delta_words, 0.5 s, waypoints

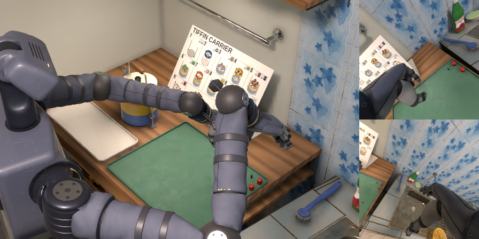R 193 940 1049, 0 100 0, 88 0 47, 96, tips 15 -12 123, 21 106 124, 4 106 125, -13 107 122, -28 104 102. L 120 1206 1383, 2 100 2, -81 3 -58, 17, tips 15 -24 124, 15 -70 126, 6 -43 74, -10 -40 66, -22 -39 60. Base. Camera 1332, -1 63 78, 100 1 0

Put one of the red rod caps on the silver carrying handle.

R right 0 L right 102 down 69 near 104 tipaway 1 cw 1 tipright 2 close 1t500498500i500502500m500500500r500500500l500500500 B500500500
